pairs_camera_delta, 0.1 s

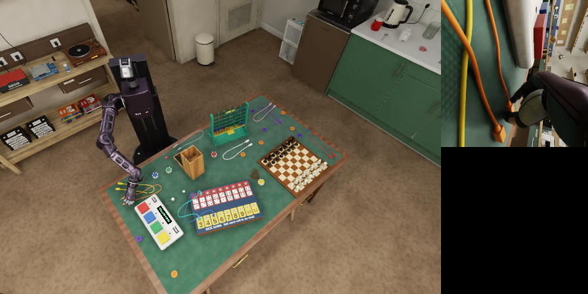R -582 346 1553, -64 65 42, 40 74 -54, 8, tips 12 25 104, 13 55 106, 5 37 62, -8 34 55, -18 33 50. Base. Camera 1472, 0 -59 -81

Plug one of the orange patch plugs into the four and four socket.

position x=+0 y=+0 z=+0 rotation rx=+0.1 ry=+0.0 rz=+0.0 grip=-6 thumb thumb_x=+1 thumb_y=+4 thumb_z=+0 index index_x=+1 index_y=-6 index_z=+0 middle middle_x=+0 middle_y=+0 middle_z=-1 ring ring_x=+0 ring_y=+1 ring_z=-1 little little_x=+0 little_y=+0 little_z=+0 | base forward=+0 left=+0 turn_left=+0.0
